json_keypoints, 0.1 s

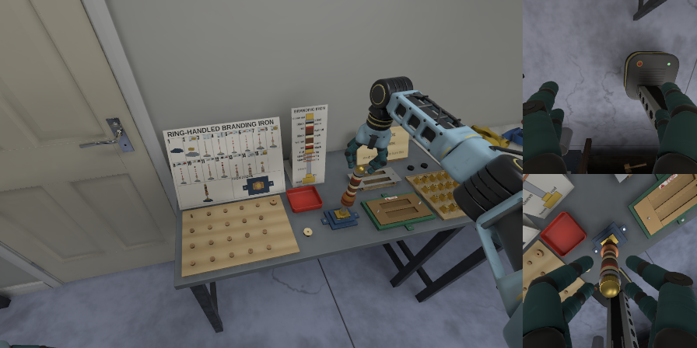R 581 -418 1046, -1 0 -100, -60 -80 0, 36, tips 19 -26 131, 19 26 131, -19 27 131, -19 -27 132. L 251 370 1009, 0 0 -100, 0 -100 0, 112, tips 19 66 131, 19 -66 131, -19 -66 131, -19 66 131. Base. Head -12 45. Camera 133 -17 1523, 69 -15 -71, -21 -98 0
{"right": {"points": [581.6, -418.2, 1165.9, 597.6, -396.0, 1045.7, 564.1, -440.6, 1046.0], "thumb": [18.6, -26.2, 131.3], "index": [18.6, 25.8, 131.4], "middle": [-18.6, 26.8, 131.5], "ring": [-18.6, -27.3, 131.6]}, "left": {"points": [251.3, 369.7, 1129.2, 251.1, 303.7, 1009.3, 251.1, 435.4, 1009.1], "thumb": [18.6, 66.1, 131.0], "index": [18.6, -66.1, 131.0], "middle": [-18.6, -66.1, 131.0], "ring": [-18.6, 66.1, 131.0]}, "base": [0.0, 0.0, 0.000], "head": [-0.208, 0.784]}

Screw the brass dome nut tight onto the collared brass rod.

{"right": {"points": [586.0, -408.2, 1165.2, 587.4, -381.1, 1045.1, 583.0, -436.3, 1045.4], "thumb": [18.6, -26.0, 131.3], "index": [18.6, 25.6, 131.3], "middle": [-18.6, 26.5, 131.2], "ring": [-18.6, -25.7, 130.9]}, "left": {"points": [251.3, 369.6, 1129.2, 251.2, 303.6, 1009.2, 251.2, 435.3, 1009.1]}, "base": [0.0, 0.1, 0.000]}
